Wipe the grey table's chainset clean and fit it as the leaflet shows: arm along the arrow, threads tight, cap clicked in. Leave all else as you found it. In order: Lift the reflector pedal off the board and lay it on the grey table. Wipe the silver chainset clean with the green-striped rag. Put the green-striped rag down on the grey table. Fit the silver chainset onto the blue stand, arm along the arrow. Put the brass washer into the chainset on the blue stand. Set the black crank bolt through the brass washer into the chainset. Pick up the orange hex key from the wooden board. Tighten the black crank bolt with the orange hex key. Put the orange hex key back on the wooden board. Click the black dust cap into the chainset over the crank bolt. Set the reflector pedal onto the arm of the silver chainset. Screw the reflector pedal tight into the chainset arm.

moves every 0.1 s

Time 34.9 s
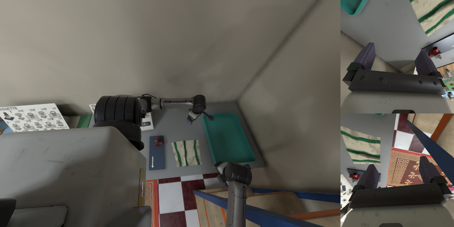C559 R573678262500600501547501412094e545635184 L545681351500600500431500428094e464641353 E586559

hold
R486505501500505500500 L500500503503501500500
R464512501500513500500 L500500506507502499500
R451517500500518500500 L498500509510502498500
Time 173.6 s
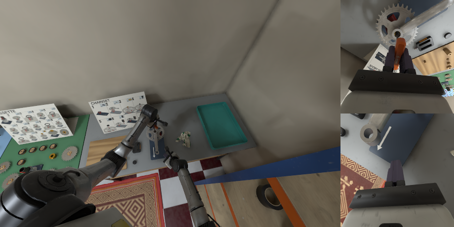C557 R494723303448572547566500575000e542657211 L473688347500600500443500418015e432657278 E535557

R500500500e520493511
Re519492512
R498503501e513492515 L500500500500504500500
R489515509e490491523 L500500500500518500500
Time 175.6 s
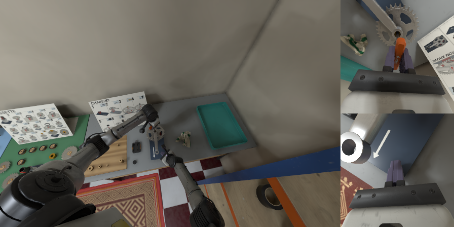C557 R489731309447572545566501575000e539649227 L473688347500600500430501571015e410643296 E535557

L500500499501545500500
L500500499501546500500
L500500499500546500500
L500500500500546500500
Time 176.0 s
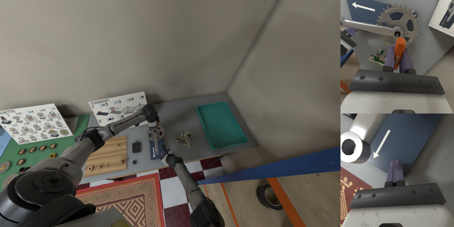C557 R488731309447572545566501575000e539649227 L473688347500600500487500599015e406637302 E535557

L500500499501546500500
L500500499501546500500
L500500499500547500500
L500500499500548500500
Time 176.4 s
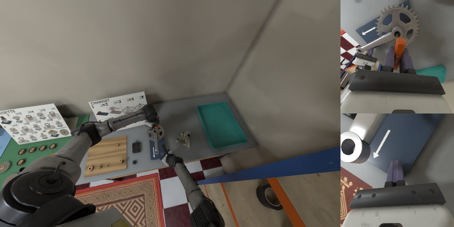C557 R489731309447572545566501575000e539649227 L473688347500600500549500587015e403631306 E535557

L499500499500545500500
L500500500500530500500
L500500500500515500500
hold
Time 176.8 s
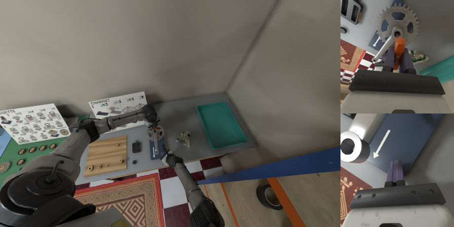C557 R488731309447572545566501575000e539649227 L473688347500600500577500563016e402628309 E535557

hold
L500500500500520500500
L499500500500532500500
L499500500500526500500
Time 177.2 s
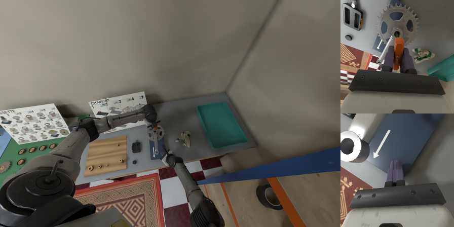C557 R488731309447572545566501575000e539649227 L473688347500600500586500551018e402627310 E535557

hold
hold
L500500500500521500500
L500500500500533500500
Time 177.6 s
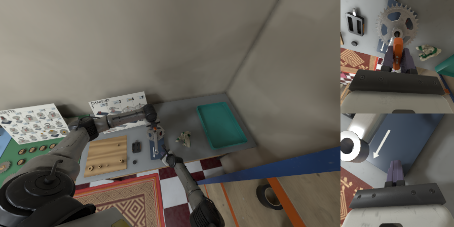C557 R488731309447572545566501575000e539649227 L473688347500600500594500533020e402626311 E535557

L499500500500526500500
L499500500501516500500
hold
hold
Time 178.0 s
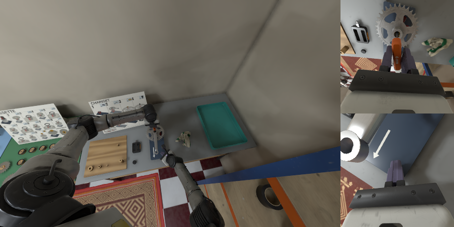C557 R488731309447572545566501575000e539649227 L473688347500600500599500515024e401625311 E535557

L500500500500522500500
L500500500500534500500
L499500499500528500500
L499500499500518500500
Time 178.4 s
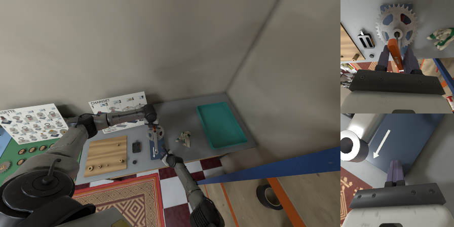C557 R489731309447572545566501575000e539649227 L473688347500600500600500493034e401623313 E535557

hold
hold
R505496495 L500500499500502500500
R509486490 L500499499500494500500e500505496
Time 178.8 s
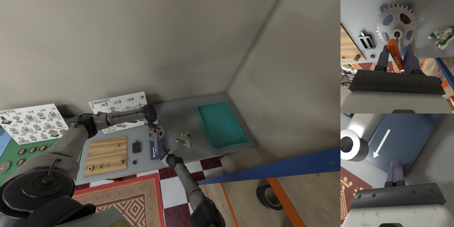C557 R489731308448572545566500575000e541650226 L473688347500600500600500492035e402623312 E535557

R514476485 L500499499500488500500
R515475480500500498500 L500499500500486500500
R511483473499500492500 L500499500500486500500
R505491468497500485500e506514464 L500499500500487500500
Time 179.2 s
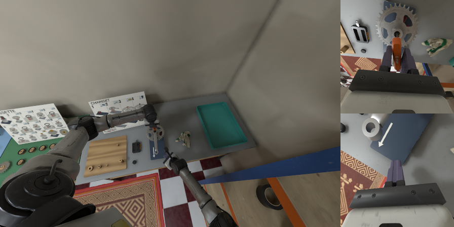C557 R495722301450574545566498575000e556653215 L473688347500600500599500516024e402626311 E535557

R501498461496501479500e487519457 L499500500500487500500
R500502456496501475500e472520451 L499499500500486500500
R502503452497500475500e467518448 L499492499501490500500
R504503451499498477500e468514445 L498483499501495499500
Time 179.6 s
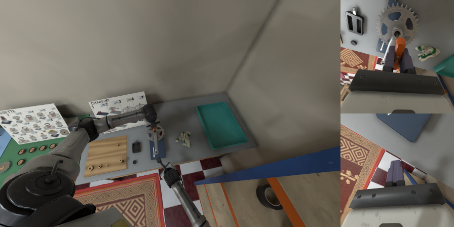C557 R496721283476588541563482576000e547661195 L473688347500600500592500540015e401627310 E535557

R508503450501496480500e472509441 L493484496505491498500
R510503449503494484500e477504438 L486493490510482497500
R512503447504493486500e487499438 L482501485512476494500
R514502447505492487500e494494440 L481503485513472492500
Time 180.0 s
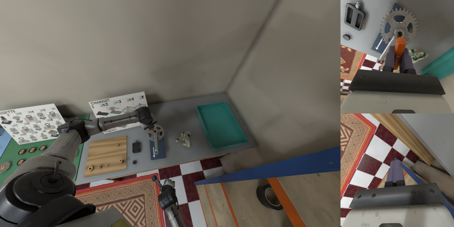C557 R500722258499590543548462580000e539663168 L468683343504599514578488561015e392624305 E535557

R510501464504494491500 L480503485513471491500
R504500485 L479503485512471490500
R501500499501500499500 L478503486510471489500
L477503486508471488500
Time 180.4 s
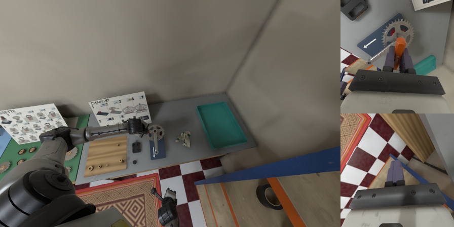C557 R502722249504588547540456580000e539661158 L459684336507594534541466584015e380623294 E535557

L477505483506470488500
R500500500 L476505483503469488500
L476504484501469488500
L475504484500469489500
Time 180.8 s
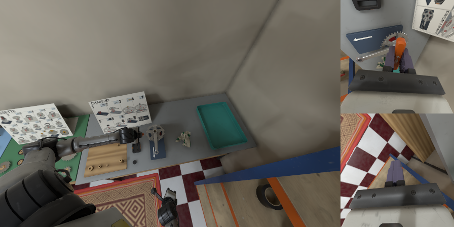C557 R503723249504588547540456580000e539661158 L448686329506590543492457590015e371623282 E535557

L474505483498469489500
L475505482497469489500e493511459
L475505482496468490500e496513456
L475505480495469490500e497508460
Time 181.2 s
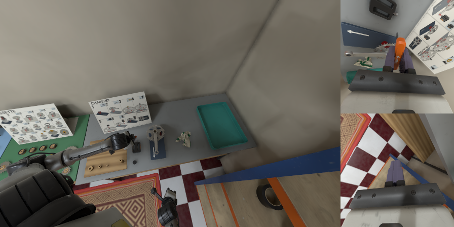C557 R502722249504588547540456580000e539661158 L439687322502591542450465579015e367627264 E535557

L475505479494469490500e496504461
L476505478493470490500e499504463
L478505476491470491500e500504464
L479505475489470491500e502503465
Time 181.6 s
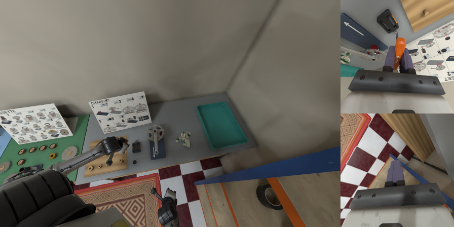C557 R503722249504588547540456580000e539661158 L427690311498595530412484545015e365628247 E535557

L479505475487470492500e503503467
L479505474486471493500e504502470
L481504476488474495500e504501473
L484503480489478498500e505502480
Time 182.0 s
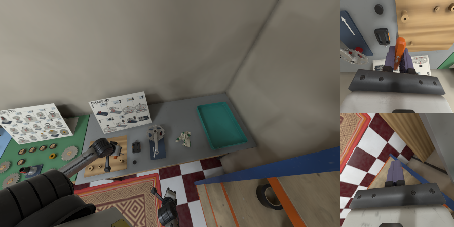C557 R503723249504588547540456580000e539661158 L418692300500599510400499504015e367629234 E535557

L489502485492484499500e504502487
L493501491495489499500e503501491
L495501494496493499500e502501495
L497501497498495500500e501500498
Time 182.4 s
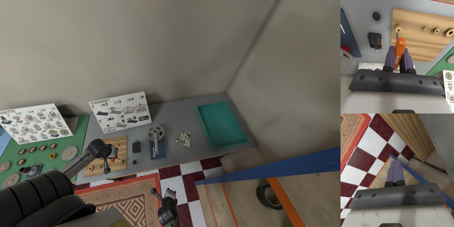C557 R503723249504588547540456580000e539661158 L414693295501600501401501485015e368629229 E535557

L499501499499496500500
L500500499500497500500
hold
L500500500500499500500
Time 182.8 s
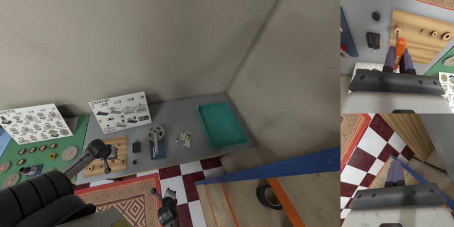C557 R503723249504588547540456580000e539661158 L414693294500600500402500480015e369630228 E535557

hold
L500505501
L499512500
L499512500499500500500
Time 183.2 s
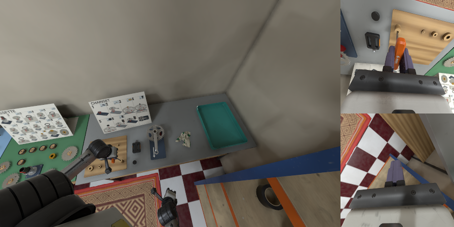C557 R503723249504588547540456580000e539661158 L413695295500600500402500480015e369631228 E535557

L500507500
L500504501
L500504500
L500503500
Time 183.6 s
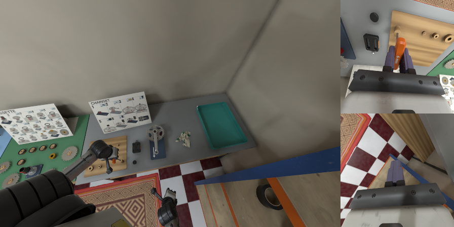C557 R503723249504588547540456580000e539661158 L413698295500600499402500480015e370632229 E535557

L500501500
hold
L500500500
hold
L500508500
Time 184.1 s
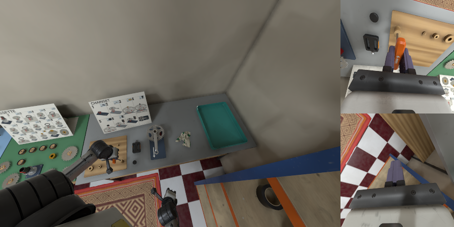C557 R502723249504588547540456580000e539662158 L413699295500600499402500480015e370632229 E535557

L500518500
L501523500
L500524500
L500517500
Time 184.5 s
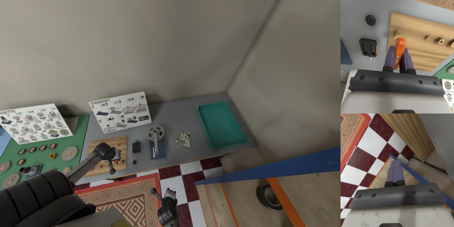C557 R503723249504588547540456580000e539661158 L413709295500600499402500480015e373635229 E535557

hold
hold
L500500499500500500530
hold
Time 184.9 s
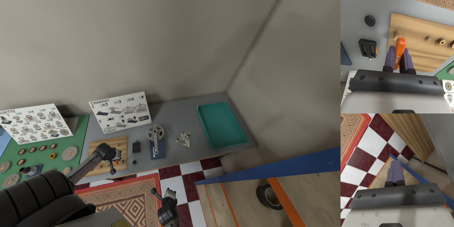C557 R503723249504588547540456580000e539661158 L413710295500600499402500480015e374636229 E535557

hold
hold
hold
hold
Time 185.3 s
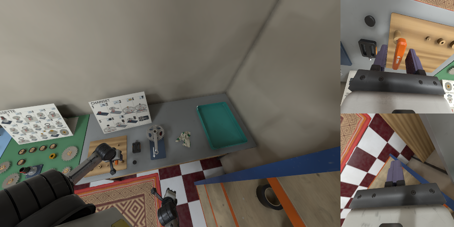C557 R503723249504588547540456580000e539661158 L413710294500600499402500480045e374636229 E535557

hold
L500492500
L500480501e491492501
L508473502505500501500e494493496
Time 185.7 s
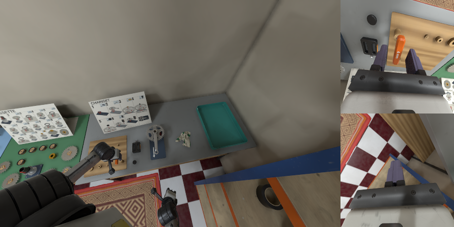C557 R503723249504588547540456580000e539661158 L414704295500600500402500480045e372634229 E535557

L520473503512500502500
L532485506517500503500
L538500513521500505500
L534520511519500504500
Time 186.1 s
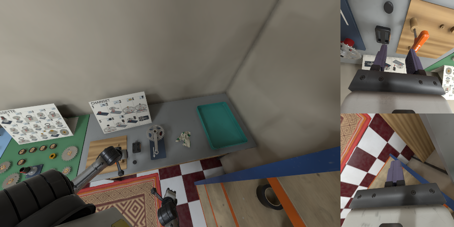C557 R503723249504588547540456580000e538661158 L428700299494596527402500480045e379639224 E535557

L524539501514500502500
L517549493510500502500
L515551491508500502500e529515487
L512536493506500501500
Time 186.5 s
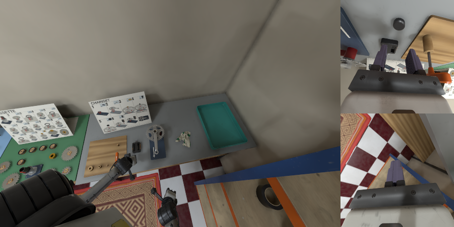C557 R503723249504588547540456580000e538661158 L435720296491591540402500480045e392647218 E535557

L505515497
hold
hold
L498518502
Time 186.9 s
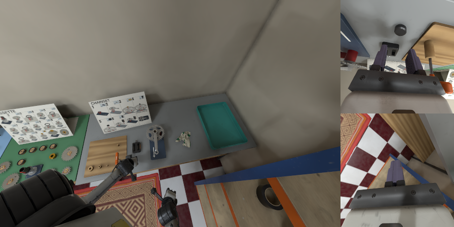C557 R502723249504588547540456580000e539661158 L436723296492591542402500480045e395648217 E535557

L497534504
L499530504500501500500
L500517502
L499508500
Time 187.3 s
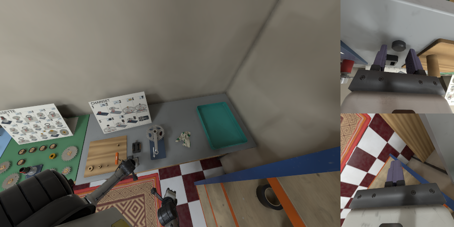C557 R503723249504588547540456580000e539661158 L435734298492591542402500480045e399651220 E535557

hold
hold
L500500500500500500460
L500500500500500500460
L500500500500500500460
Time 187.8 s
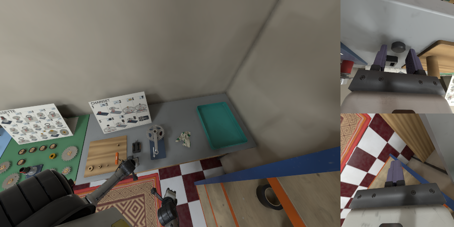C557 R503723249504588547540456580000e539661158 L435734298492591542402500480042e399651220 E535557

L500500500500500500460
L500500500500500500466
hold
L500498500
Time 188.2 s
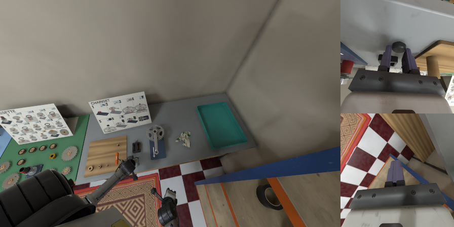C557 R503723249504588547540456580000e539661158 L435734298492591542402500480027e399651220 E535557

L500491500
L500483499
L500474497e488492494
L501470495e487491493
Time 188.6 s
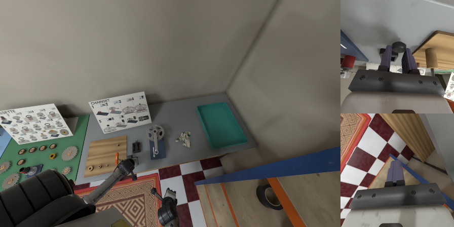C557 R503723249504588547540456580000e539661158 L435727297492591541402500480027e396649218 E535557

L501480497
L500493499
hold
hold
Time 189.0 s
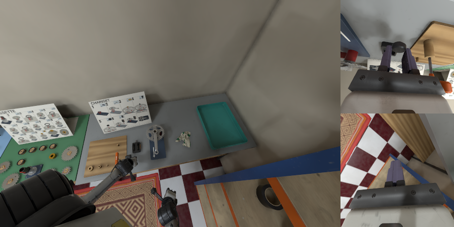C557 R503723249504588547540456580000e539661158 L435721296492591542402500481027e394647217 E535557

hold
hold
L514494518500505498500
L527488536500510496500
L531484545501512496500
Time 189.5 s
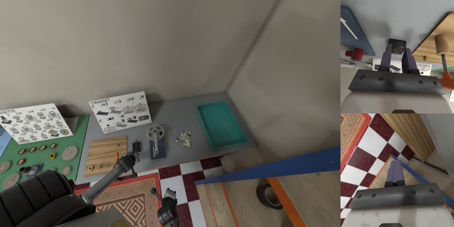C557 R502723249504588547540456580000e539661158 L441719304497591542401503488027e394650224 E535557

L530484542501512496500
L530485540501512498500e503507546
L530485541502512500500e507506547
L530484542502511500500e511505545
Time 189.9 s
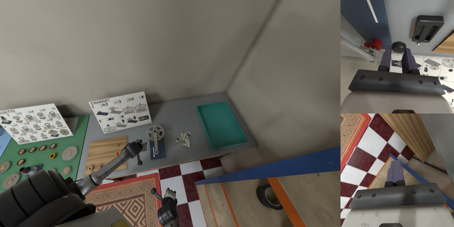C557 R503723249504588547540456580000e539661158 L454712322508590544400505506027e396653244 E535557

L530485541502511501500
L529485541501511502500
L528485540500510503500
L524487535499509503500
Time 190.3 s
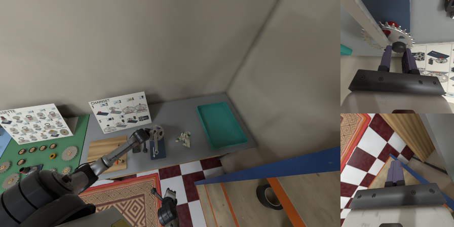C557 R502723249504588547540456580000e538661158 L467706340512589543403502522027e403655264 E535557

L520490527498507502500
L514493519498505501500
L509495513499504501500
L505497507
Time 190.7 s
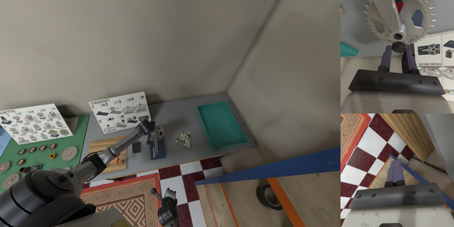C557 R503723249504588547540456580000e538661158 L474703350514591540405501531027e409654275 E535557

L503499504
hold
L501499500500501500500
hold
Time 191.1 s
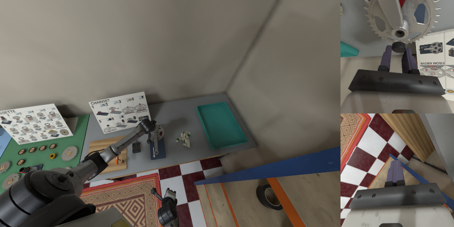C557 R503723249504588547540456580000e538661158 L475702351514591540405500532027e410654276 E535557

hold
L500511500
L500521500
L500519500
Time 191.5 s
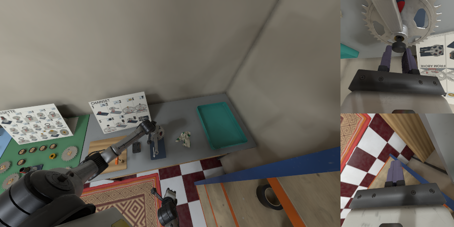C557 R503723249504588547540456580000e539661158 L475707351514591540405500532027e411654275 E535557

L500511500
L500508500
L500507500
L499507499
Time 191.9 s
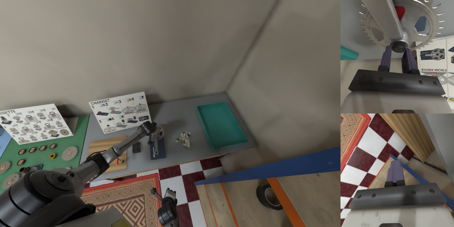C557 R502723249504588547540456580000e539662158 L475710351514591540405500532027e412655275 E535557

hold
L499502500
L499498500
hold
L499497500
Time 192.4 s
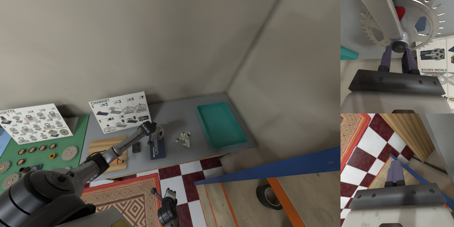C557 R503723249504588547540456580000e538662158 L475709351514591540405500532027e412655275 E535557

hold
hold
L499497500500500500518
hold
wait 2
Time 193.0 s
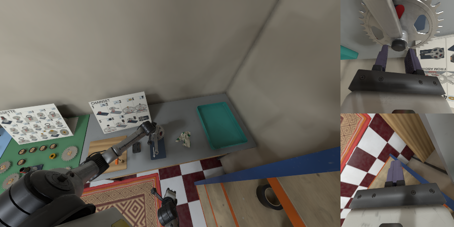C557 R502723249504588547540456580000e539661158 L474709351514591540405500532044e411654275 E535557

hold
hold
L500495499
L499484498
